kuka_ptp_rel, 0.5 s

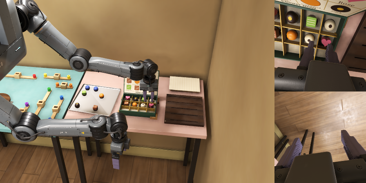R joints 29 -8 -12 66 -9 -96 23, 576 -96 82, 0 0 -100, 0 -100 0, 94. L joints 39 2 6 49 39 -87 52, 617 345 69, 1 0 -100, 99 11 1, 29. Torso joints 542. Base. Camera 844 -916 1131, -18 76 -62, 97 23 0

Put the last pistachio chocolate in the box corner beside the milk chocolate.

R: PTP_REL {A1 0.22, A2 -0.02, A3 0.02, A4 -0.26, A5 0.01, A6 0.10, A7 -0.01}
L: PTP_REL {A1 -21.00, A2 6.79, A3 -9.01, A4 30.72, A5 12.74, A6 -14.45, A7 -1.32}
L: GRIP(34.5)
